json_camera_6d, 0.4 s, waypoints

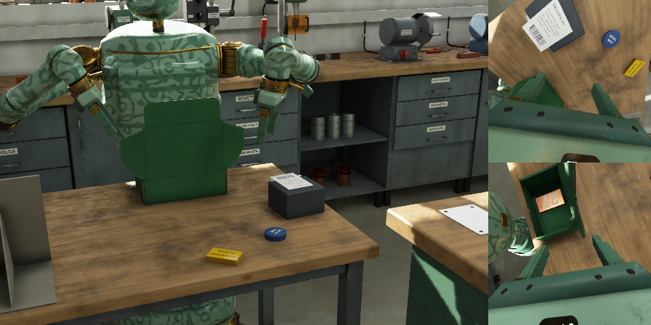R -364 -100 1601, 51 78 36, 21 30 -93, 82. L 57 -74 1521, -15 92 36, -31 31 -90, 86. Base. Camera 644, -2 -95 -32
{"right": {"position": [-0.364, -0.100, 1.601], "rotation": [0.837, -0.547, 0.011, 0.207, 0.299, -0.931], "gripper": 0.082}, "left": {"position": [0.057, -0.074, 1.521], "rotation": [0.940, 0.247, -0.237, -0.307, 0.306, -0.901], "gripper": 0.086}, "base": [0.000, 0.000, 0.000]}

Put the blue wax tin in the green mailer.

{"right": {"position": [-0.364, -0.099, 1.601], "rotation": [0.837, -0.547, 0.011, 0.208, 0.299, -0.931], "gripper": 0.082}, "left": {"position": [0.067, -0.011, 1.474], "rotation": [0.886, 0.052, 0.461, 0.434, 0.262, -0.862], "gripper": 0.091}, "base": [0.000, 0.000, 0.000]}
